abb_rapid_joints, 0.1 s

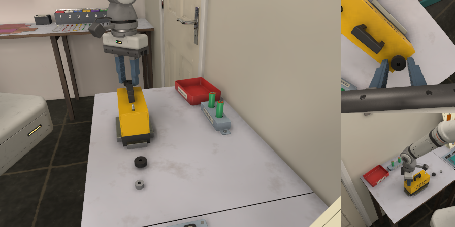R joints -43 18 125 0 38 150, 361 282 940, -1 0 -100, -96 29 1, 33. Torso joints 493. Base. Camera 605 -312 1182, -18 86 -49, 98 20 -1
MoveAbsJ [-43.0,17.7,124.7,0.2,38.0,149.7], vmax, fine, tool0;
g_MoveTo 33.0;
Set_torso [493.1];
Set_base [0.0,0.0,0.0];

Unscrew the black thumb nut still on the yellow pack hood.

g_MoveTo 0.0;
Set_base [-0.1,0.0,0.0];
